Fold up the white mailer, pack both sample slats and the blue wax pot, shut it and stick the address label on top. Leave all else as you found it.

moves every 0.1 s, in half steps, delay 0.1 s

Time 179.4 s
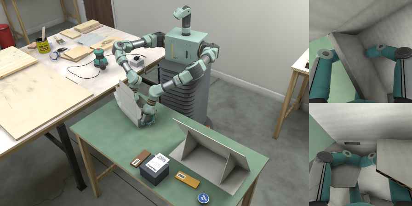C538 R441802626478595479598520491004t500493628i501504627m487486632e426715695 L467800586465589469444507583011t500520633i508494633m491494633e550716610

L497506504493502503500t500491495i491507491m510506491
L499508504485502508500t500488493i488509487m514509488
L499510506478504510500t500493496i493506492m508506493
L501510504474504510500t500499500i503501498m498500499e505514497
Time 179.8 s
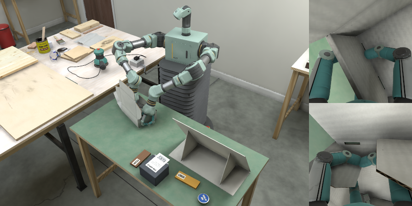C538 R441802626478595479598520491004t500493628i501504627m487486632e426715695 L467801586464587467445509583006t500516631i505494631m493495631e550716610

L502512502475504504500t500502502i510497501m492497502e498518500
L502516500478502498500i511497501m491496502
L504520499481500495500t500502502i511497502m491496502
L504522499481500495500m496498501
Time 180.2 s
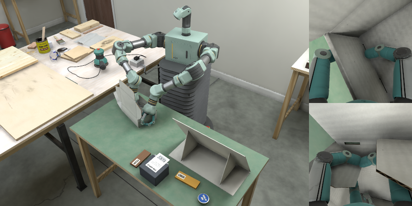C538 R441802626478595479598520492004t500493628i501504627m487486632e426715695 L467801585461582457447518583015t500518632i512492632m488493632e550716610

L504526499479498494500i502499501
L507526497478496496500i499500500
L506528499
L506530499486494500500
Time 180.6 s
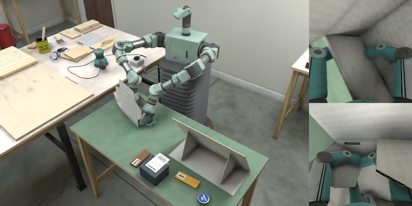C538 R441802626478595479598520492004t500493628i501504627m487486632e426715695 L467800585463580452450526582024t500521633i517490633m484490633e548715611

Lt500496500
hold
Lt500495500
hold
Lt500494500
hold
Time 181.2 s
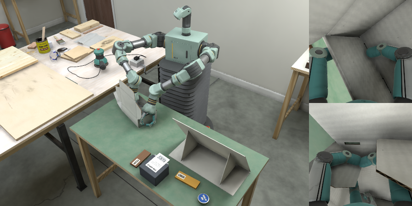C538 R441802626478595479598520492004t500493628i501504627m487486632e426715695 L467800585463580452451527583023t500521633i516491633m484490633e547715612

Lt500494500
Lt500493500
L507530497487492502500
L507530497487492506500
L507532497485492508500t500493499
L507532495484492509500
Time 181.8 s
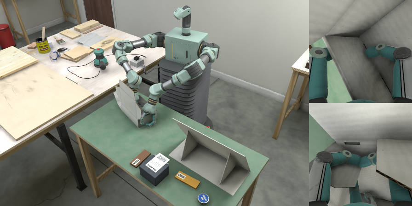C538 R441802626478595479598520492004t500493628i501504627m487486632e426715695 L467800585462579453451526583022t500520634i516491633m484490633e548715611

L507532495482492509500t500493498
L509534495484492511500
L511536498485492514500t500492496
L511538498487492514500
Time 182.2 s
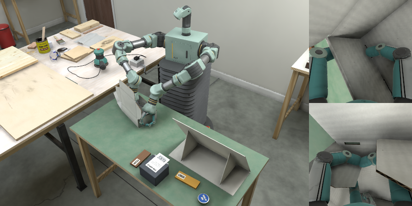C538 R441802626478595479598520492004t500493628i501504627m487486632e426715695 L466799584459576450452528583022t500520635i516491633m484490633e549715611

L513542498489490514500t500492495
L514544498490490512500t500492494
Li500501500
Lt500492494
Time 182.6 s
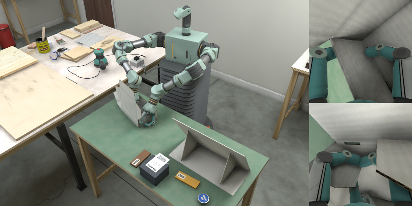C538 R441802626478595479598520492004t500493628i501504627m487486632e426715695 L465798584455573449453530583022t500519635i516490633m484490633e550716610

L518548499t500492493
hold
Lt500492493
Lt500492493
Li501502500
hold
R503522507 Lt500491493
R503520507
R503518505 L518550499
R503516505 L518550499499486506500
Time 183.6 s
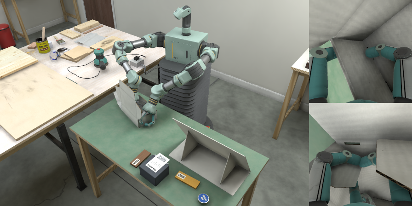C538 R441802626478595479598520492004t500493628i501504627m487486632e426715695 L465798584454572448453530583021t500519633i516491633m484490633e550716610

R503514505
R501512504 L518552499i501502500
R501510504 L518552499t500491493
L518556499495488505500i501502500
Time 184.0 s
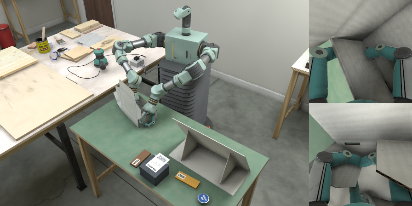C538 R441802626479595479598520493004t500493628i501504627m487486632e426715695 L465798584455573449452529583021t500519632i516491633m484490633e550716610

R502510502 L518560499495488503500
L520566499
L520570499t500490494
L521574497
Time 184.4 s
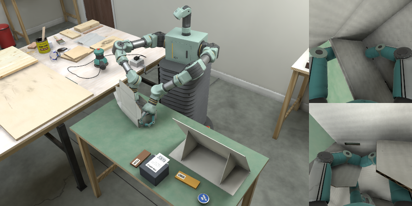C538 R441802627479595479598520493004t500493628i502504627m487487632e426715695 L465799584455573449453529583022t500519632i516491633m484490633e550716610

L521578497497484504500
L523580498
L523582498
L523582498501480506500
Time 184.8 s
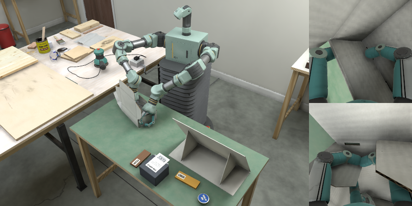C538 R441802627479595479598520493004t500493628i502504628m487487632e426716695 L465799584455573449455531584021t500519632i516490633m484490633e549716610

Li501503500
Lt500490495
Li501504500
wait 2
R499502496500500500500 L499504496500500500500i502504500
hold
Lt500492495i502505499
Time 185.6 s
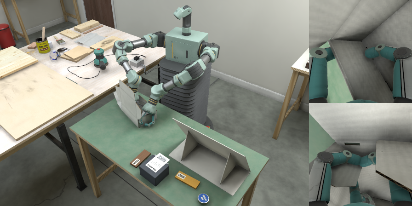C538 R441802627479595479598520493004t500493628i502504628m487487632e426716695 L465799584455574450457531585021t500518632i516489633m484490633e549716610

Lt500493496
Lt500494497i502507499
R503504505 L504498501495496503500t500503499i509503499m493496500
R503506505 L508492501503492505500t500507498i513501499m491495500
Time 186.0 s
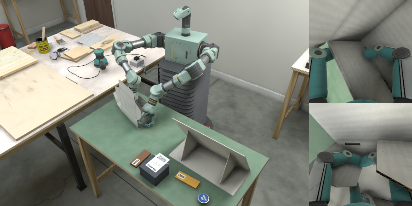C538 R441802626479595479598520493003t500494628i502504628m487487632e426715696 L465799584456575451456529585021t500516632i516488633m484490633e549714610

R503508505 L510486504509486506500t500509498i514501499
R503512505 L511478506513484506500t500509499i511500499
R503514505 L513474508515486505500t500506502i507500499
R503516505 L513474506516486503500
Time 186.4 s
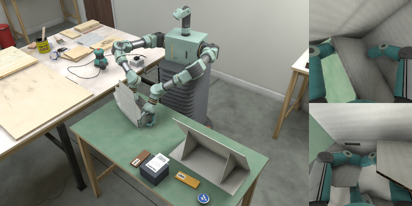C538 R441802626479595478598520493003t500494628i502504628m487487632e426715696 L466797584458577452450524583040t500525630i528488632m476486633e550713610

R503518505 L517472507520488499500t500506504i508498504m494497504
L523466510523490496500t500509509i508492511m489494511
L528460517528494493500t500512511i504492511
L533456522528496491500i500494507
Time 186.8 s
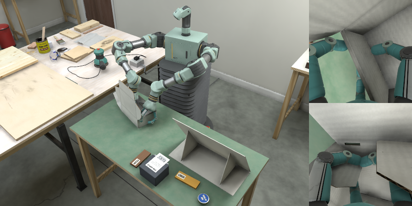C538 R441802626479595478598520493003t500494628i502504628m487487632e426715696 L469793586461582458444515582054t500532635i537486636m470483637e553710609

L537456531526500488500t500506505i497498503
L542460540522502488500t500502501
L545462546521506485500
L546464549519506485500t500500499
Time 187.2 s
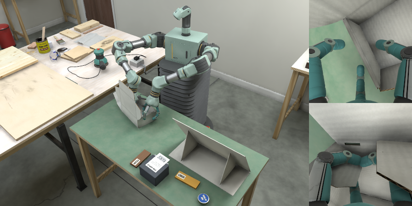C538 R441802626479595478598520493003t500494628i502504627m487487632e426715696 L474787590466589469444507582067t500541645i537480643m464479644e559704609

L542470550515502486500
L530482552512492490500
L514496549507482495500
L499510540502478500500
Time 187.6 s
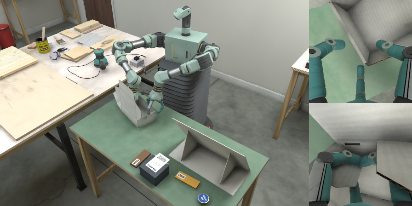C538 R441802626479595478598520493003t500494628i502504627m487487632e426715696 L482781599473594479445503584067t500542644i536480644m464479644e562698609

L493514529500480502500
L493512515
hold
hold
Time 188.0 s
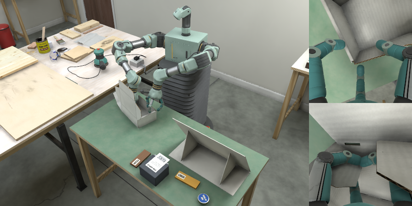C538 R441802626479595478598520493003t500494628i502504627m487487632e426715696 L481783605475594477436502577067t500542644i536480644m464479644e559697610

hold
L497498495502500500500
L491498490504500501500
L488498488
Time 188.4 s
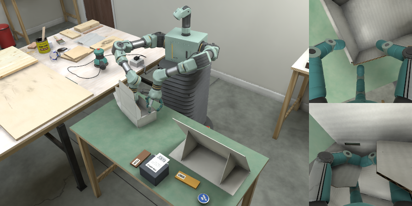C538 R441802626479595478598520493003t500494628i502504627m487487632e426715696 L481783604476594478436501577067t500542644i536480644m464479644e559698611

L488500488
L491500492
L493500493
L495500495m501500500
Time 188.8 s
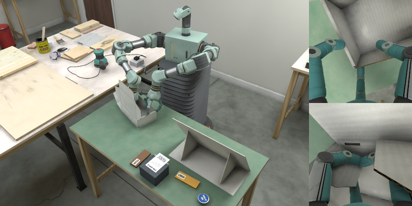C538 R441802626479595478598520493003t500494628i502504627m487487632e426715696 L479783603476595479436500577067t500542644i536480644m463479644e558699610

L496502497
L498508500m502500500
L500512500
L500514498m503500500
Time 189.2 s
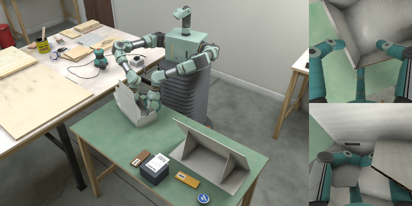C538 R441802626479595478598520493003t500494628i502504627m487487632e426715696 L478784602476595479436500577068t500542644i536480643m463479644e557700611

L500518498
L498522498502500498500
L498526500m504500499
L498530500i499499502
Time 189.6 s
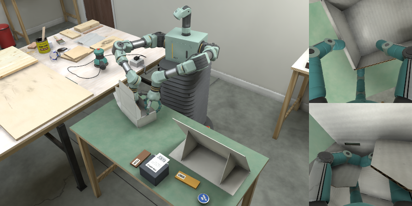C538 R441802626479595478598520493003t500494628i502504627m487487632e426715696 L478784602475594478435501576068t500542644i536480642m463479644e557700610

L498534500
L500534498m505500500
Li499499504
Li499499505
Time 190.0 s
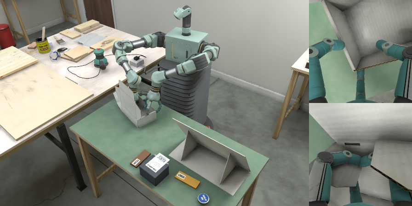C538 R441802626479595478598520493003t500494628i502504627m487487632e426716695 L478785602474594476435501576068t500542644i537480640m462479643e556701610

hold
Li499499506m506501500
L500532500m507501500
Li499498507
hold
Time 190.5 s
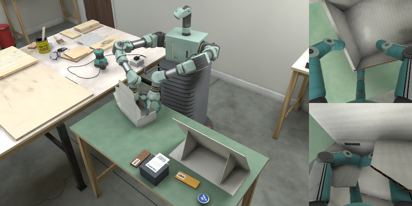C538 R441802626479595478598520493003t500494628i502504627m487487632e426716695 L478785602474593476435502576068t500542644i536480641m462479643e556701610

Lm508501500
hold
L500530498m509502500
L500522498i500498506
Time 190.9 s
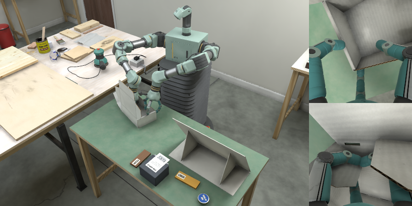C538 R441802626479595478598520493003t500494628i502504627m487487632e426716695 L478785602474593475435502576068t500542644i536480643m462479644e556701611

L500514498m510502500
L500506498509504495500m510502499
L500502498
R503516505 L500498498i501497503m511502498
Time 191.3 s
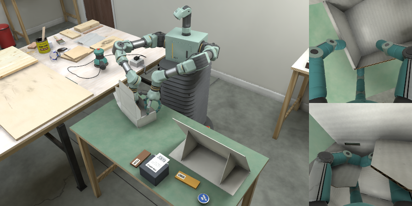C538 R441802626479595478598520493003t500494628i502504627m487487632e426716695 L478784602474594476435501576067t500542644i535480646m463479645e557700611

R503514505 L500498498m511502497
R503510505 Li502497500m510503497
R503508505 Li501498499
R501504504 Li500498498
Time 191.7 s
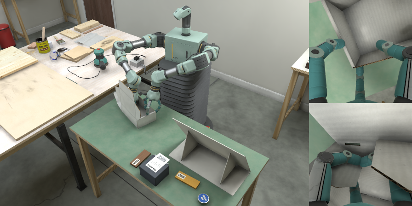C538 R441802626479595478598520493003t500494628i502504627m487487632e426715696 L478783602475594479436501577067t500542644i537478647m466478644e557700610

R501502504 Li499499498m506503498
Li498500498
L502500502i498501498m504503498
L502502502i498501498
L502508502m502503499
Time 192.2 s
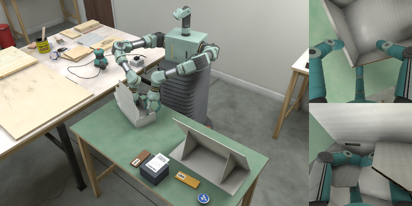C538 R441802626479595479598520493003t500494628i502505628m487487632e426715696 L478784602475595479436500577065t500542644i537478645m469479643e557700610

L502512502i498501499m501502500
L502516502i498502499m500502500
L502520502m499502500
L502524502m498501501
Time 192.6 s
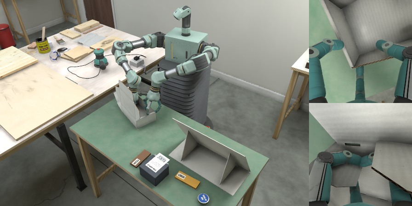C538 R441802626479595478598520493003t500494628i502505628m487487632e426715696 L478784602475594479436500577065t500542644i537478643m468481642e557700610

R504502503 L502528502i497503502
L502530502i496503502m498499501
L502534502i496503503
L502536502
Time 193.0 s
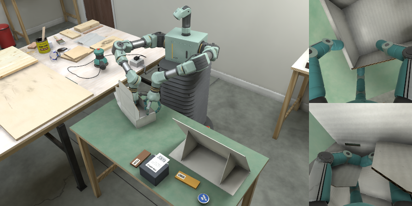C538 R441802626479595478598520493003t500494628i502505628m487487632e426715696 L478785601474594477436501577067t500541644i537478641m466481643e557701610

L504536503i496504504m499499500
L504536503i496504505m499499500
hold
Li496505506m500499500
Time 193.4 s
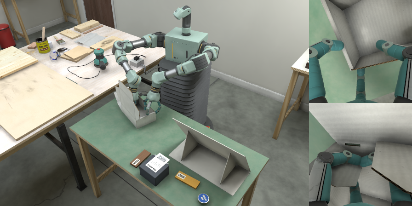C538 R441802626479595478598520493003t500494628i502505628m487487632e426715696 L477785601473593475436502577067t500541644i537478640m464480643e557701610

hold
Li496505507
Lm500499501
hold
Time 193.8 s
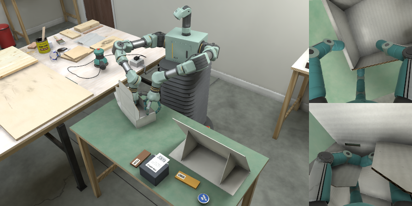C538 R441802626479595478598520493003t500494628i502505628m487487632e426715696 L477785601473593475436502576067t500541644i536478641m464480643e557701610

Li497505506m501499500
Lm501500500
L507534505i498505506
L509528508i499505505
L512526510514500492500
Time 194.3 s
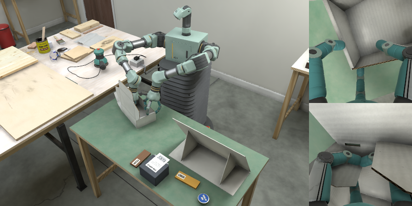C538 R441802626479595478598520493003t500494628i502505628m487487632e426715696 L477785601473593474436502576067t500542644i535479644m464479644e557701610

L514526515513496494500
L517526521511490494500
L520526528511486496500i495505501
L522526536511482494500i492505500
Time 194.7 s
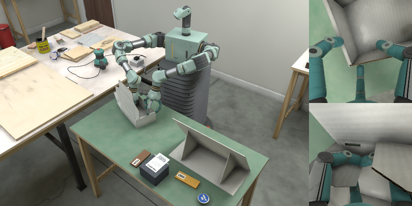C538 R441802626479595479598520493003t500494628i502505628m487487632e426715696 L479785603474593474433502574071t500542644i543479647m464479644e557700610

L522524538511478496500i487506498
L523520543509476495500i479506498
L523516546509476495500i472507496
L520514548509476495500i468509495
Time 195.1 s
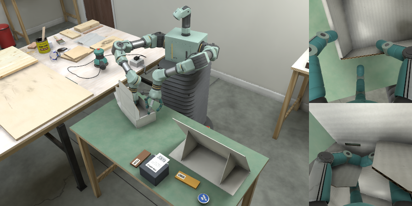C538 R441802626479595478598520493003t500494628i502505628m487487632e426715696 L481786608477593473424501565079t500542644i555477646m464479644e556698611

L519514546509476495500i465509494
L515518541509478495500i465509493
R500502502 L513520533509482495500i465508492
L508524524i466510492
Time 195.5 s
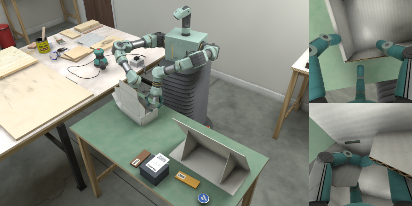C538 R441802626479595478598520493003t500494628i502505628m487487632e426715696 L483786613481593470416500555074t500541644i547480644m464479644e554697613

L506526515i466510491
L506526511509498495500i466509492
Li465509491
L508526512i464509491
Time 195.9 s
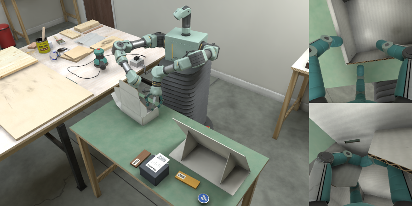C538 R441802626479595478598520493003t500494628i502505628m487487632e426715696 L483786614482593469415501552071t500542644i543480642m464479644e553696614

Li463509491
Li463509491
Li462509491
Li461509491
Li461508490
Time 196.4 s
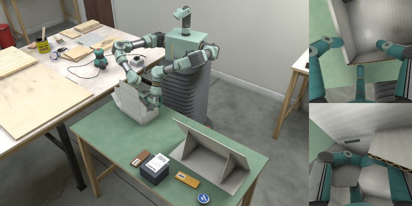C538 R441802626479595478598520493003t500494628i502505628m487487632e426715696 L483786614482593468415501552070t500542644i541480642m464479644e552696614

Rt500508493i489491488m532498474 Li461508490
Rt500497500i501497496m519508487 L510530514
Rt500485504i515506503m499519498
Rt500479506i520509505m490525500 Li464507491
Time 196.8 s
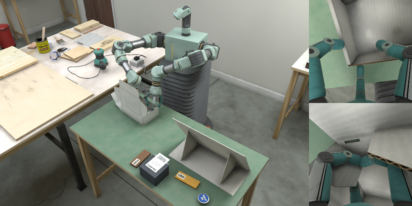C538 R441802626479595478598520493004t500494628i502505627m487487632e426715696 L483785614482593468415501552068t500542644i537479642m464479644e552696614

Rt500477508i522509507m488525501
Rt500481505i521510506m488518499
Rt500487503i518509506m492512499 Li466508492
Rt500490501i509505503m501501499
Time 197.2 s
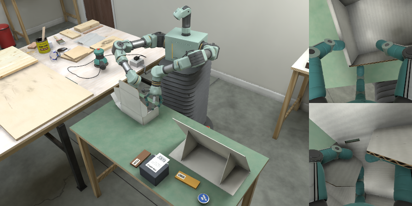C538 R441801626479595479598520493033t500472634i517510630m476513632e426715696 L483785614482593468415501553067t500542644i535479642m464479644e552696614

Rt500505497i493497497m514491495 Li467507493
Rt500516492i482491489m523484487 L510532512
Rt500522489i477488484m525483482
Rt500515493i481489488m516489488
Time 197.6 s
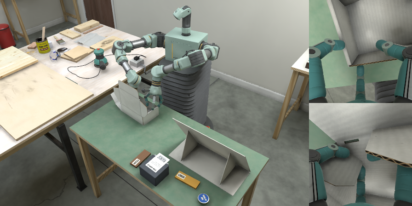C538 R441801626479596480598520493027t500472632i516509628m484510628e426715696 L483785614482593468415501553067t500542644i536479643m464479644e552696614

Ri490494498m511493496
R500496498t500500501i496500503m507498500 Li472509494
Rt500495503i500504506m503501503 L510534510
R498498500t500493503i503505505m500502502 Li473509495
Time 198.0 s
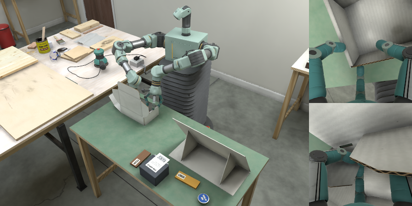C538 R441802626479595479598520493006t500485627i506500623m489504627e426715696 L483785614482593468415502552065t500542644i531478642m464479644e552696614

Rt500493503i504506505m498503502 L509534508i474509496
Rt500495502i504505504m497503502 Li475509496
Rt500500503i511508505m492505504 L509534508i476509496
R502498500500502500500t500497502i518512505m489507503 Li478509497
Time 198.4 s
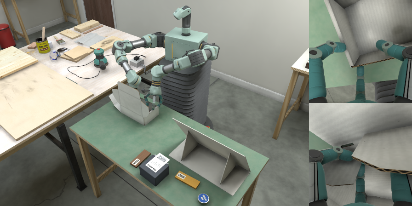C538 R441802626479595479598520493015t500477630i509504628m488507629e426715696 L483785614482593468415502552064t500542644i530478642m464479644e552696614

R499494504500512500500i520513505 L509536508i479509497
R499488508502526500500t500496500i518512503m494503501 Li480509498
R496478511502538500500t500497501i514509503 Li481509498
R496466511502542502500t500499500 L507534507i482509499
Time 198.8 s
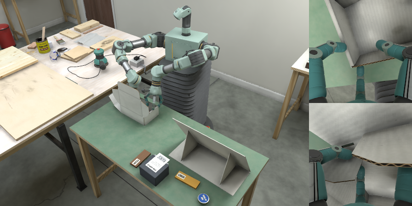C538 R441801627478595480597520488037t500474632i524514632m478513632e426714695 L483785613482593468415502552064t500542644i530479642m464479644e552696614

R496446510502532502500i499499500 Li483509499
R500428510504514503500i496497499 Li484508500
R504416511504494503500t500494503i503501504m492505505 Li486508500
R506416513504480503500t500489509i510506512m488507512 Li487508501
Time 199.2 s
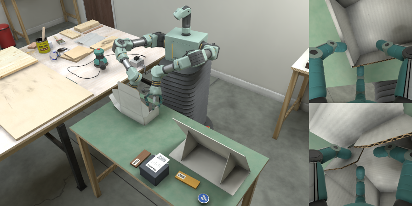C538 R440793629474595486593521470042t500473632i529517633m477513632e428709695 L483785613483593468414502552064t500541644i530480642m464479644e552696614

R511428516504466503500t500484513i514508514m485509513 Li488508501
R517448519506454503500i508504509
R522462524506444501500i501501503m495503504e491468531 Li489507502
R524472526506440501500i498499500e488472534 Li490507502
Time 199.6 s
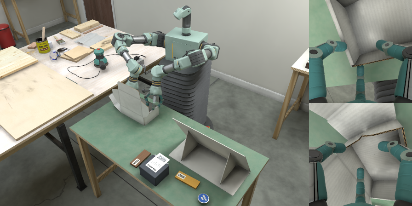C538 R442780631474595483596523486072t500458645i541524647m462522645e427701700 L483785614483593468414502551064t500541644i532480642m464479644e552696614

R522472526504438501500e485476538
R520474526504438501500t500499500e485480538 Li491506502
R516472523504436501500 Li492506502
R514472523504436501500 Li493506503
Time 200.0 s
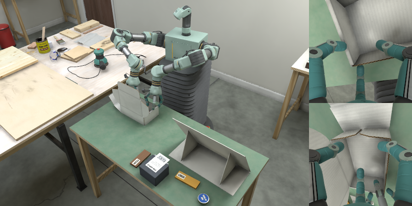C538 R446776635481596478595524521074t500456646i539523647m461522647e425696706 L483785614483593468414502551065t500541644i532480643m464479644e552696614

R513472520504436501500
R511472520504438501500 Li494506503
R507472519504438501500 Li495505503
R502474523504438501500 Li495505503
